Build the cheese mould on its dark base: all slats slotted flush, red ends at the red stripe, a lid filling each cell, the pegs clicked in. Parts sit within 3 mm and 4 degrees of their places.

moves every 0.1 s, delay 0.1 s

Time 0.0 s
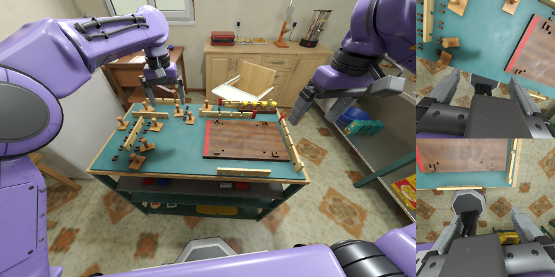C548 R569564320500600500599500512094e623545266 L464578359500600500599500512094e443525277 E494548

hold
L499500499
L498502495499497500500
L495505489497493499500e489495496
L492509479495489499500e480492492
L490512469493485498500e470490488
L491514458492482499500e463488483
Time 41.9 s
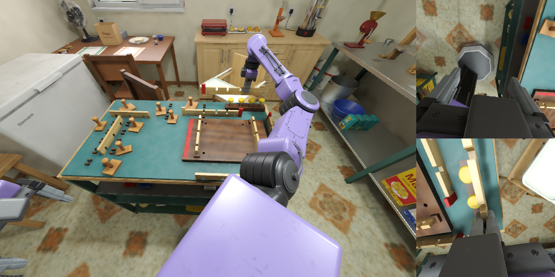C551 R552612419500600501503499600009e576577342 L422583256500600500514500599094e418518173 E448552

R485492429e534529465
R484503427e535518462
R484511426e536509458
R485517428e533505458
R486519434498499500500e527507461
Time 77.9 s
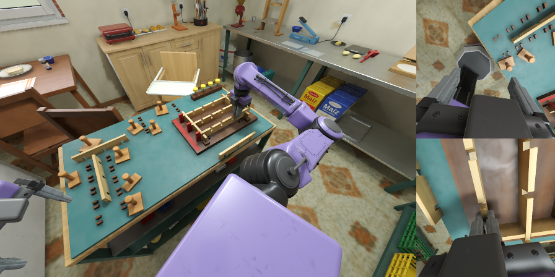C551 R536625383500600500440500580009e593590324 L422583256500600500514500599094e418518172 E448552

R500505499
R500502500
hold
hold
R500484499
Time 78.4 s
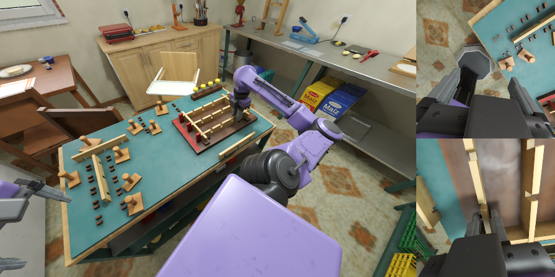C551 R537627383500600500441500580021e593591323 L422583256500600500514500599094e418518172 E448552

R501469496500500500505
R503459487
R505461474
R508471459
R511483446e519502466
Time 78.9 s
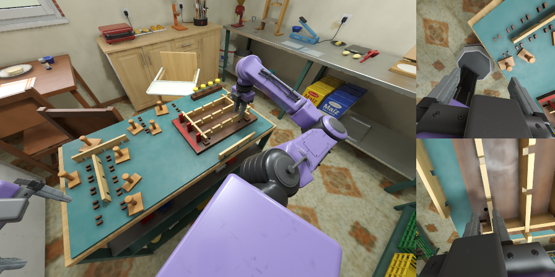C551 R538615377500600500441500580026e595587321 L422583256500600500514500599094e418518172 E448552

R513495439
R514503437
R512509442e519505450
R510511450e515502454
R506509466e511500466
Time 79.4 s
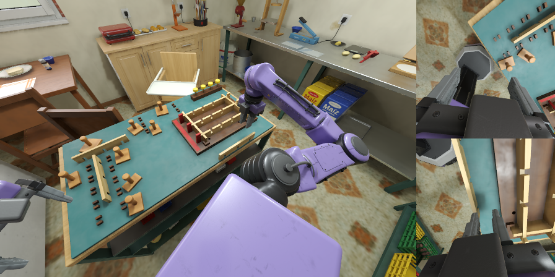C551 R542615357500600501441499580026e602590308 L422583256500600500514500599094e418518173 E448552

R503506480
hold
hold
hold
hold
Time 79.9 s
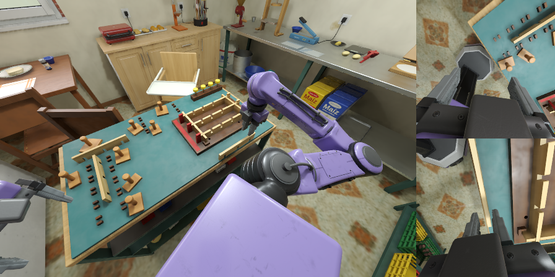C551 R544617350500600500441500580026e604590299 L422584256500600500514500599094e418518172 E448552

R499519499
R497537498
R497548498e496529486
R497546498e496525486
R499534499e497517489
R499523499
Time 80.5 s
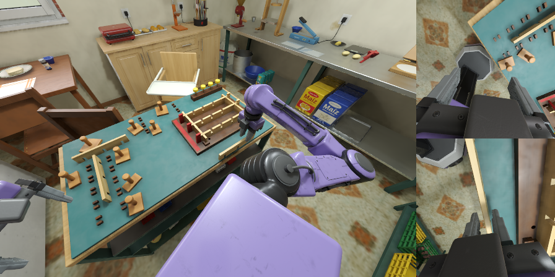C551 R543629350500600500441501580026e603597296 L422583256500600500514500599094e418518172 E448552

hold
hold
hold
R500500500500500500474
R500500500
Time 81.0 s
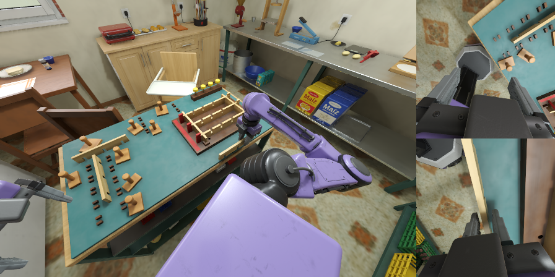C551 R543635349500600500441500580026e603600294 L422583256500600500514500599094e418518172 E448552

R500501500
hold
hold
hold
R501483500
R500465501500501500500
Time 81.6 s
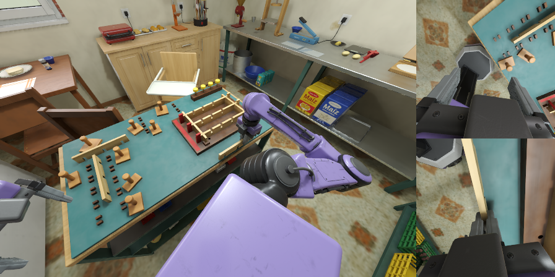C551 R543635350500600500441500580009e603600294 L422583256500600500514500599094e418518173 E448552

R498448506500507500500
R494442511500514500500
R490448518500522500500
R487459523500528500500
R485472526500532501500e492472533
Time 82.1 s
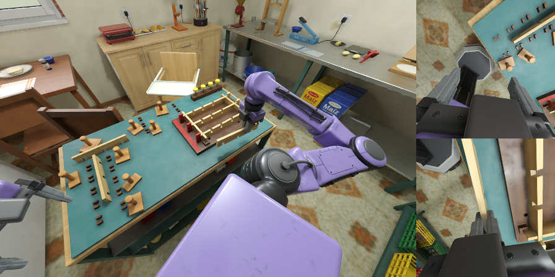C551 R541615354501600500457500590009e604583304 L422583256500600500514500599094e418518173 E448552

R485481528500534501500
R485487528500534501500
R486491528500534500500
R486495528500534500500
R486498528501534500500
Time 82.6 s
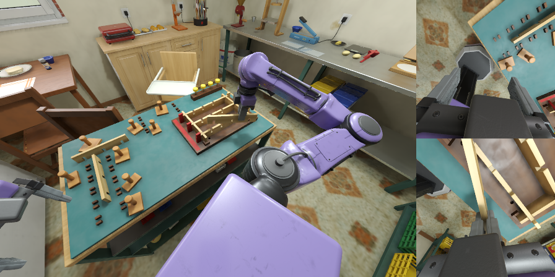C551 R535609365500600499501501600009e600575315 L422583256500600500514500599094e418518172 E448552

R486500528501534500500
R486502528501534500500
R487503528501534500500
R486505528500534500500
R487507528500534500500
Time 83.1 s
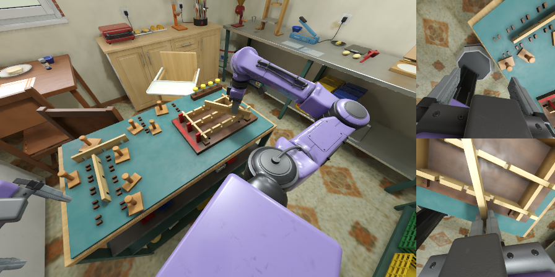C551 R530609374500600500541500591009e595572323 L422583256500600500514500599094e418518172 E448552

R486509528500534500500
R487513527501533500500
R488516525501530500500
R491514518501522500500
hold
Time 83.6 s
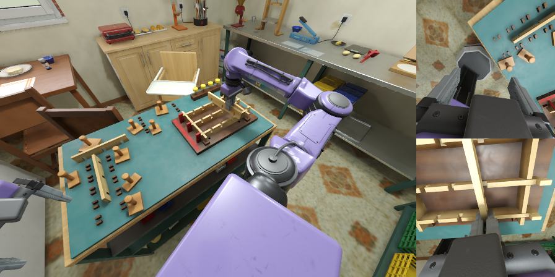C551 R525614385500600499576500565009e589571331 L422583256500600500514500599094e418518172 E448552

hold
hold
hold
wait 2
R500502500
R500504500
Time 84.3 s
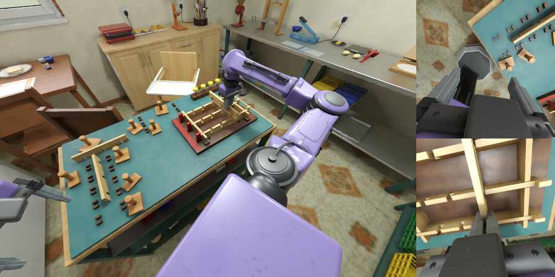C551 R524616386500600500580500560009e587571332 L422583256500600500514500599094e418518172 E448552

R500506500
R500506500
R500505499
R500503499
R501502499
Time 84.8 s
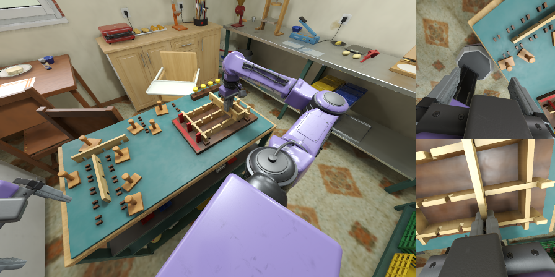C551 R524618387500600500580500560009e588571332 L422583256500600500514500599094e418518172 E448552

R501502499
R500504499
R500506500
R500508500
R500508500
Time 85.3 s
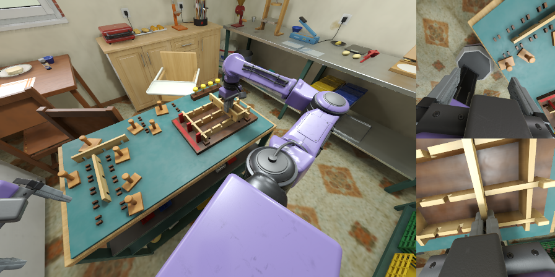C551 R525619386500600500580500560009e588572332 L422583256500600500514500599094e418518172 E448552

R500508500
R499507500
R499507499
R498507499
R499505499
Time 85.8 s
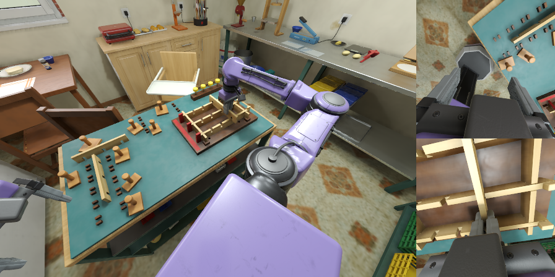C551 R524622386500600500580500560009e588572332 L422583256500600500514500599094e418518172 E448552

R502503501
R502502501
R500501500
R498501499
hold
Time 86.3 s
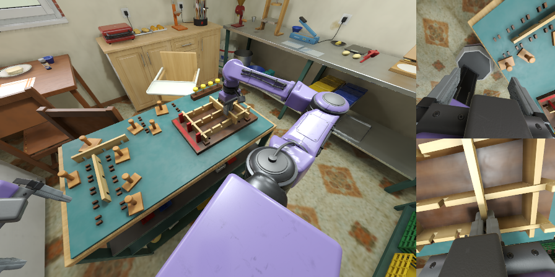C551 R525623387500600500580500560009e588572332 L422583256500600500514500599094e419518172 E448552

R500502500
hold
hold
hold
R500506500
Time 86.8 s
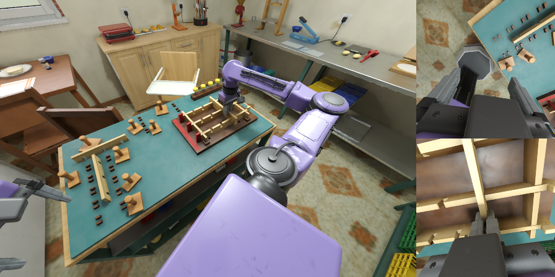C551 R524624386500600500580500560009e588572332 L422583256500600500514500599094e418518172 E448552

R500512500
R500514500
R500513500500500500512
R500508500
hold
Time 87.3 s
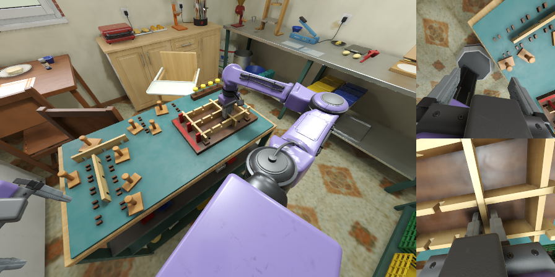C551 R524628386500600500580500560021e588572332 L422583256500600500514500599094e418518172 E448552

hold
hold
hold
R499482499
R496465497
R484454490500501501500
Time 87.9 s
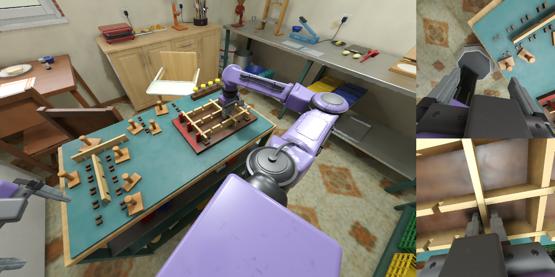C551 R524625386500600500580500560021e588572332 L422583256500600500514500599094e418518172 E448552

R471456481500502500500
R455465472500503500500
R445476466500504500500
R438485462500505500500
R436492459500505500500
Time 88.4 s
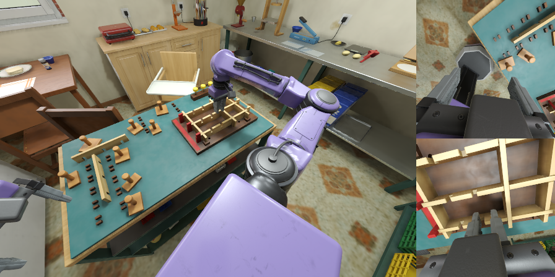C551 R508612376500600500583500556021e582572338 L422583256500600500514500599094e418518172 E448552

R434496458500505500500
R434499458500505500500
R434502458500505500500
R436504459500505501500
R441505462500504501500
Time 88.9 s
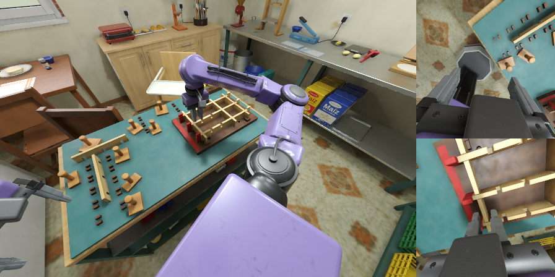C551 R483612360501600500586499551021e564576349 L422583256500600500514500599094e419518172 E448552

R450505468500504501500
R466504478
hold
R493501495
hold
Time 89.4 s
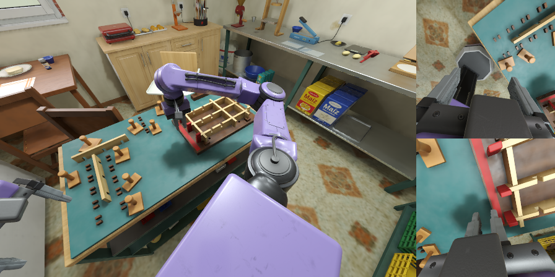C551 R470613352500600500588500548021e552576353 L422583256500600500514500599094e419518172 E448552

hold
hold
B500500501
B500500510
B500500527
R499499499 B500500546
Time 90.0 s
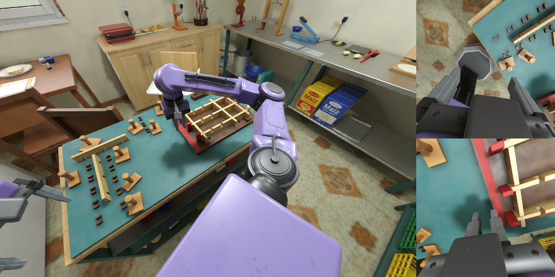C551 R470613351500600500588500548021e550576353 L422583256500600500514500599094e419518171 E448552

L498500498 B500500560
R497499498 B500500565
L499500498 B500500562
B500500551
R501500501 B500500535
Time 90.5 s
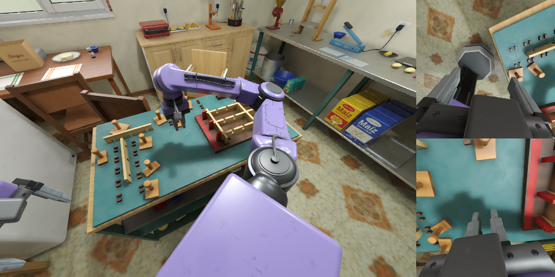C551 R470613351500600500588500548021e552576353 L422583256500600500514500599094e419518172 E448552

L501500501 B500500516
R502500501 L501500502
hold
hold
hold
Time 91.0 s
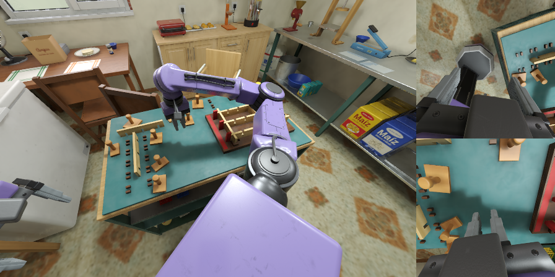C551 R470613351500600500588500548021e552576353 L422583256500600500514500599094e418518172 E448552

hold
R487501491500501500505
R473502483500502500500
R458503473500503500500
R450503468500504500500e447501506
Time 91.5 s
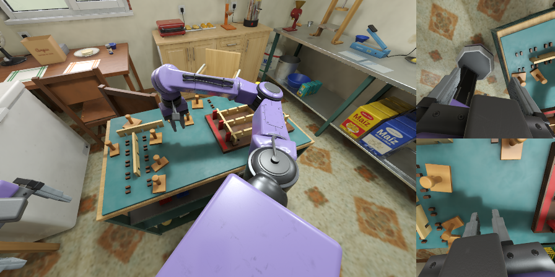C551 R466613348500600500588500547026e546576354 L421583256500600500514500599094e418518172 E448552

R445503465500504500500e443501504
R445503464500505500500e439501500
R444504463500505501500e438499496
R444504463500505501500e439500492
R444504463500504501500e440498489
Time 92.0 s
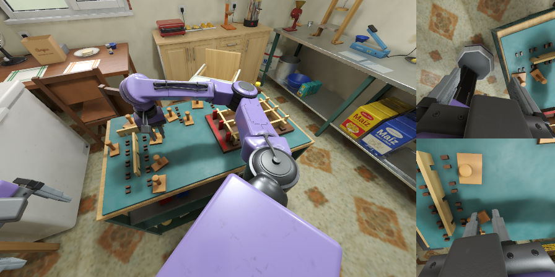C551 R445615335500600500591500541026e523576354 L422583256500600500514500599094e418518172 E448552

R446503464500504501500e443499485
R451503468500504501500e449499484
R459503473e457500484
R472502482500502501500e471500488
Re484500493
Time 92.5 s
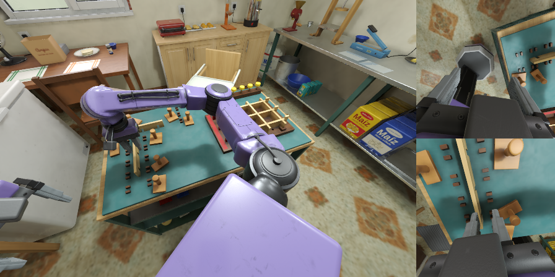C551 R427616322500600500593500537026e504576348 L422583256500600500514500599094e419518173 E448552

R494500496
hold
hold
hold
R499519502
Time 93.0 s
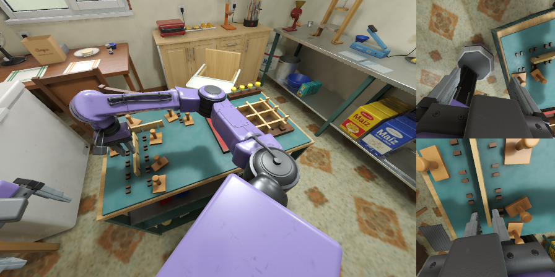C551 R424616321500600500593500536026e503576347 L422583256500600500514500599094e418518172 E448552

R499538504e502524500
R499549505e504530500
R500547503e503529499
R500535502
R500523500
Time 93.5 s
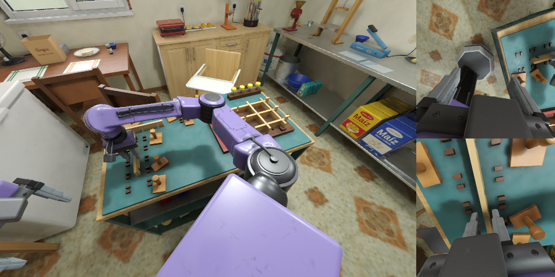C551 R424631322500600500593500536026e504584347 L422583256500600500514500599094e419518172 E448552

hold
R500505500
hold
R500501500500501500474
hold
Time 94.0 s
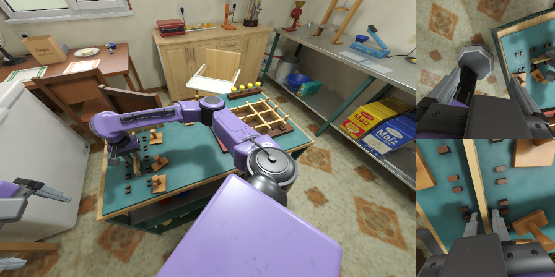C551 R424634322500600500593500536021e504586347 L422583256500600500514500599094e419518172 E448552

hold
hold
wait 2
R501483500
R504464501e502482503
R513448505e510473507
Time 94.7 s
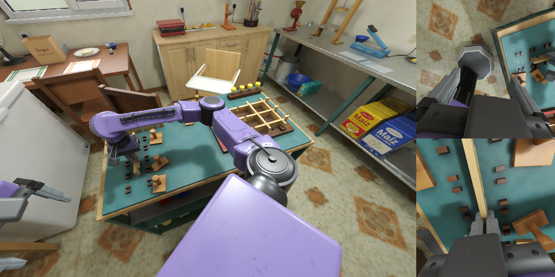C551 R424634322500600500594500535009e504586347 L422583256500600500514500599094e419518172 E448552

R526443509e521470511
R540447514e533471513
R551455519e545476515
R560465522500499499500
R565474524
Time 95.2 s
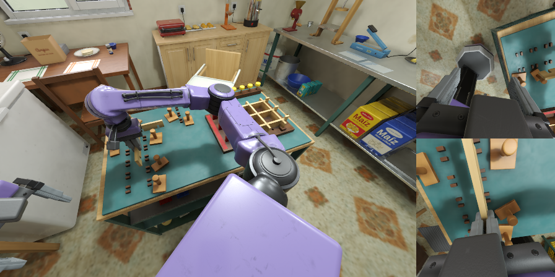C551 R436613327499600500594501535009e517574352 L422583256500600500514500599094e419518172 E448552

R568481524
R569486525e569495503
R570490525e571499498
R570493525e573504493
R571495525
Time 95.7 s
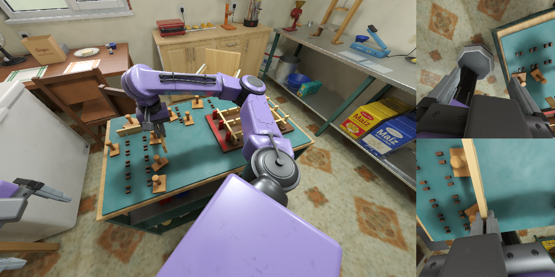C551 R461606336499600500593501536009e544572354 L422583256500600500514500599094e419518172 E448552

R571497525
R571499526
R571501526
R571502526
R571504525
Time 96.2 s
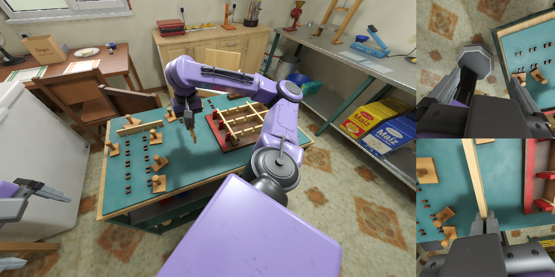C551 R487605347499600500593501536009e571573345 L422583256500600500514500599094e418518172 E448552

R571505525
R571506525
R571507525
R570508526
R570510526
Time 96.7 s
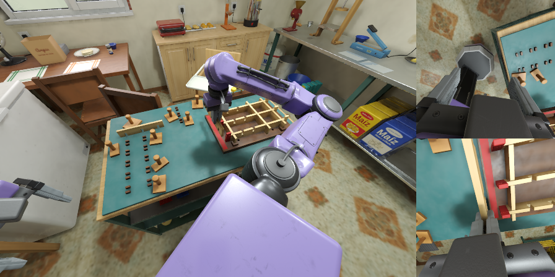C551 R514607357499600500593501536009e592577328 L422583256500600500514500599094e418518172 E448552

R570511526
R570513525
R568514524
R561516521
R551516518
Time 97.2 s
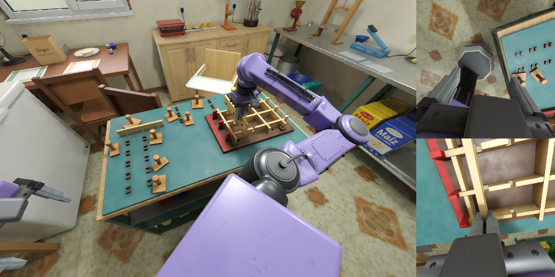C551 R540612367499600500593501536009e601582312 L422583256500600500514500599094e418518172 E448552

R535512512
hold
hold
hold
hold
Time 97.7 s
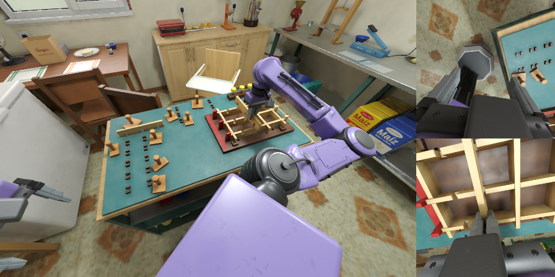C551 R551615371500600500593500536009e602585309 L422583256500600500514500599094e418518172 E448552

hold
R500500500
R500502501
R499504501
R499506501
R499507501
R500505500
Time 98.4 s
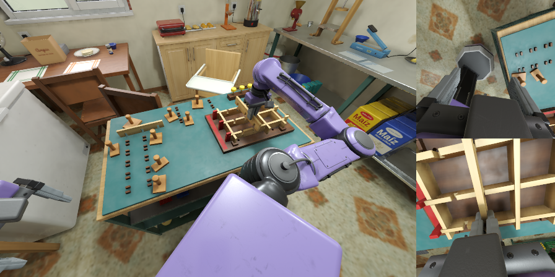C551 R551617371500600500593500536009e602586309 L422583256500600500514500599094e418518172 E448552

R500504500
R500502499
R500503499
R500504499
R500506499
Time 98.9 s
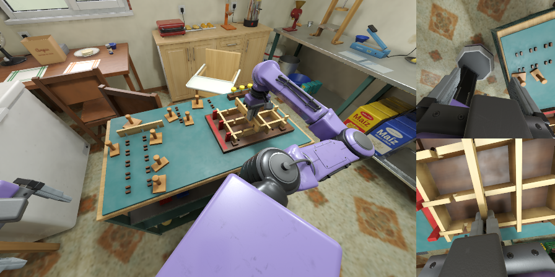C551 R551618371500600500593500536009e602586308 L422583256500600500514500599094e418518172 E448552

R500507500
R500507500
R500508500
R500507500
R499507500
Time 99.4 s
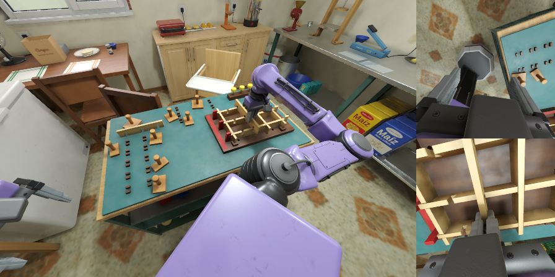C551 R551621371500600500593500536009e602588308 L422583256500600500514500599094e418518172 E448552

R498507499
R499505500
R502504501
hold
R500502500
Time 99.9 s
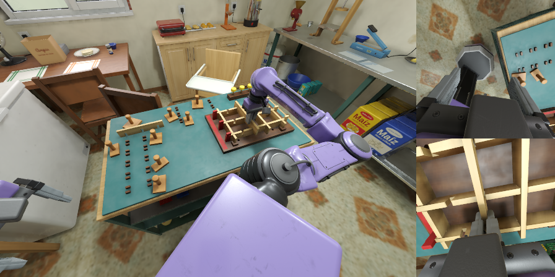C551 R551623371500600500593500536009e602589307 L422583256500600500514500599094e418518172 E448552

R498501499
hold
R500501500
hold
hold
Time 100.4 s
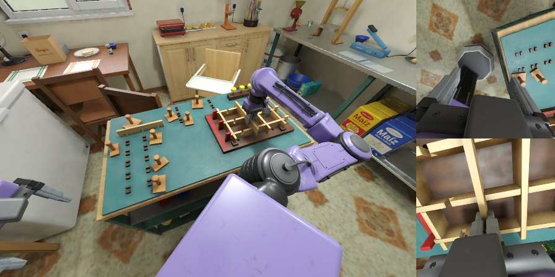C551 R551624371500600500593500536009e602589307 L422583256500600500514500599094e418518172 E448552

hold
R500506500
R500512500
R500515500e499511497
R500513500500500500512
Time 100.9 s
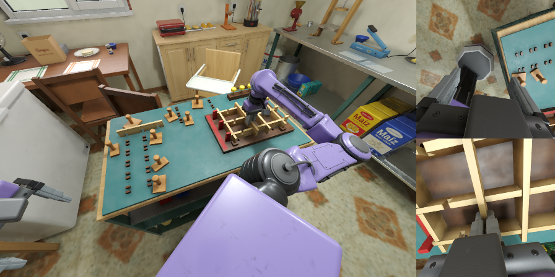C551 R551627371500600500593500536009e602590307 L422583256500600500514500599094e418518172 E448552

R500508500
hold
hold
hold
hold
R499484500
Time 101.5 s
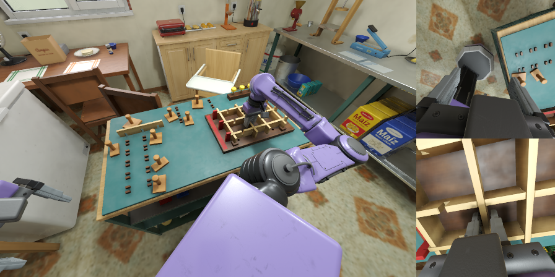C551 R551629371500600500593500536021e602592307 L422583256500600500514500599094e418518172 E448552

R495468500500498500505
R481460500500493500500
R464463500500487500500
R448472501500481500500
R437480501500478500500
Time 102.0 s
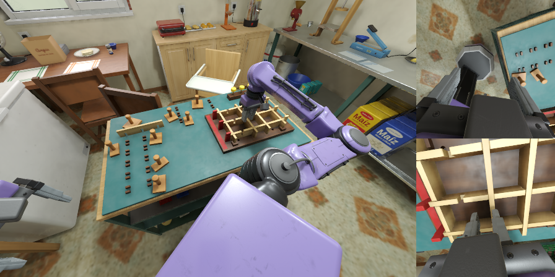C551 R545618371500600500590500543026e601586311 L421583256500600500514500599094e418518173 E448552

R432487502500476500500
R430491501500475500500
R429494501500475500500
R429496501500475500500
R429498501500475500500
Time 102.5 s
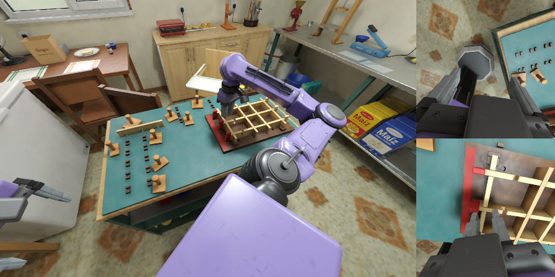C551 R516613372500600500570500572026e587579333 L422583256500600500514500599094e418518172 E448552

R428499502500475501500
R429500501500474501500
R428500502500474501500
R429501501501475501500
R429501502501475501500
